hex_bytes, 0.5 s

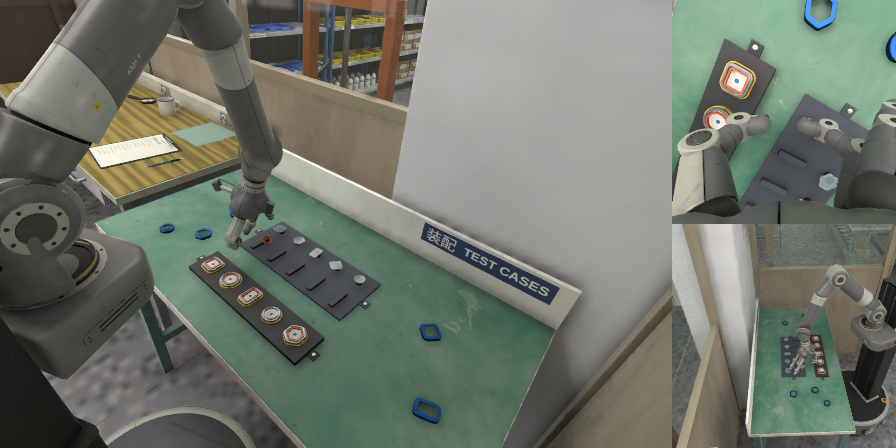R -223 627 783, -25 97 3, 26 4 96, 32, tips 0 -29 158, 30 123 158, 0 27 160, -30 124 157. Base. Camera 685, 4 58 81, 100 -6 0

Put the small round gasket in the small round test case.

649A8D7C67B9A69473C9C80080080080080080080080080080080E7FF800800800
